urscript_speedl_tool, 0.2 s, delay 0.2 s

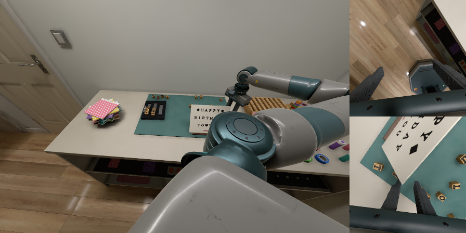R 342 520 524, -1 100 1, -46 -1 89, 32. L -557 326 40, 0 100 0, 57 0 82, 128. Base. Head -55 46. Camera 589, 0 72 70, 100 0 0

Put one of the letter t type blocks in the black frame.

speedl(in_tool([0.046, -0.115, 0.035, -0.02, -0.03, 0.26]), a=5) # right
rq_move(191) # right
speedl(in_tool([0.000, -0.002, 0.001, 0.00, 0.00, 0.00]), a=5) # left
rq_move(0) # left
set_base([0.000, 0.000, 0.00])
set_head([0.00, 0.00])
